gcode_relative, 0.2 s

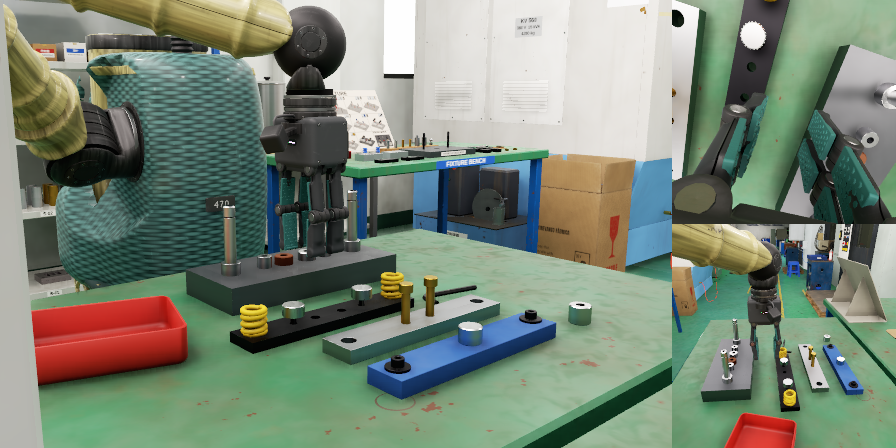R 688 -115 945, 1 0 -100, -100 -8 -1, 42. Base. Camera 1379 -571 1125, -80 57 -19, 58 81 0

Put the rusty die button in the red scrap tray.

G91 G1 X-45.3 Y9.7 Z3.6 A-0.1 B0.0 C-0.3 S41.9
